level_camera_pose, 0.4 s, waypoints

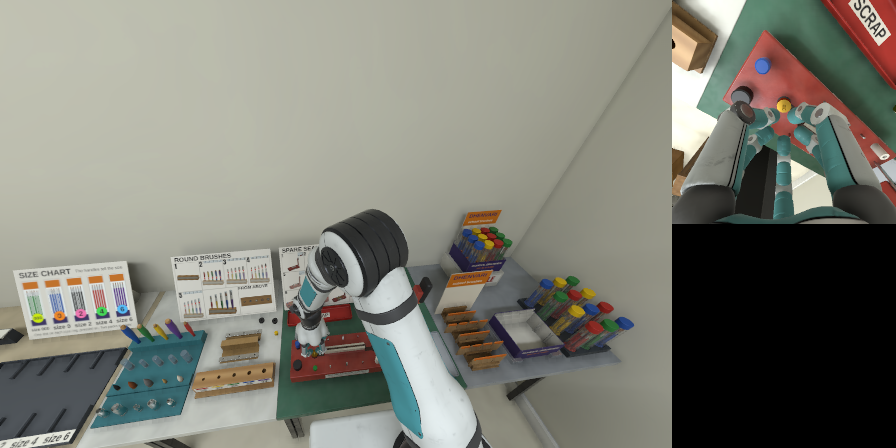R -79 826 388, 1 100 0, 99 -1 -14, 26, tips 0 -21 146, 20 -6 146, 13 17 146, -12 17 146, -20 -6 146. Base. Camera 956, 0 60 80, 100 0 0
R480706347501600500599499486026t500500500i500500500m500500500r500500500l500500500 B500500500

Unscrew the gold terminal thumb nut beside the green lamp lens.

R480708347500600500599500486016t500506500i494501500m496495500r504495500l506502500
